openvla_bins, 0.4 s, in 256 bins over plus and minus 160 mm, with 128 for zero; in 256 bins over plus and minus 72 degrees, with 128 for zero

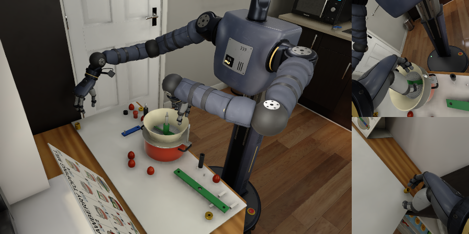R -408 -44 1220, -6 80 59, -56 46 -68, 47, tips 15 16 124, 23 78 125, 6 78 125, -10 40 66, -21 39 59. L 25 2 1035, -8 80 59, -33 54 -78, 43, tips 15 -18 124, 24 -76 125, 6 -76 125, -10 -41 66, -22 -39 59. Camera 827, 6 -80 -59

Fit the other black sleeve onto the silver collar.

94 161 132 126 149 143 125 128 128 128 128 128 128 128 128 128 128 128 128 128 128 128 183 174 112 128 132 130 116 128 128 128 128 128 128 128 128 128 128 128 128 128 128 128
